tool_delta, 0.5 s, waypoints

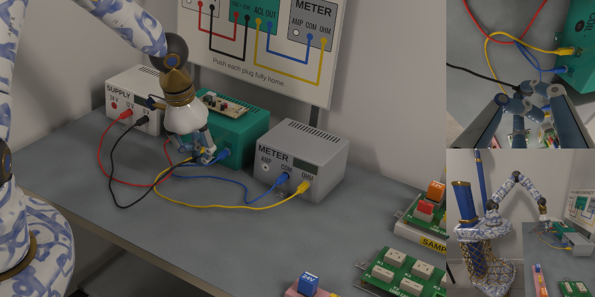R -8 777 1214, 24 97 10, 88 -26 39, 18, tips 0 27 106, 12 1 142, -12 2 142. Base. Camera 863, 3 53 85, 100 -6 0

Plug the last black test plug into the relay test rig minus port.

R603496524495518443486t500500500i481498490m518498490 B500500500
